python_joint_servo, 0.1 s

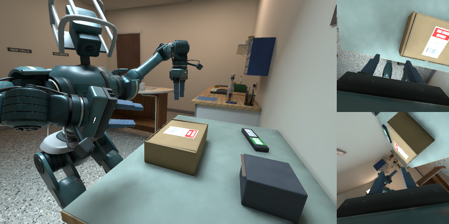R joints 119 83 -115 127 -25 29 52, 411 -155 1027, 36 90 -23, -46 -4 -89, 45. L joints 146 41 -124 108 -52 85 58, 400 192 1030, 4 0 -100, 8 -100 0, 70. Torso joints 274. Base. Camera 662 -469 1153, -41 87 -28, 90 44 4
right.servo_j([2.080, 1.445, -2.014, 2.212, -0.445, 0.498, 0.905])
right.gripper.move(0.045)
left.servo_j([2.540, 0.718, -2.168, 1.878, -0.916, 1.489, 1.004])
left.gripper.move(0.070)
torso.move(0.274)
base.move(0.000, 0.000, 0.000)

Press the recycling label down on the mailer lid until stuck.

finish()
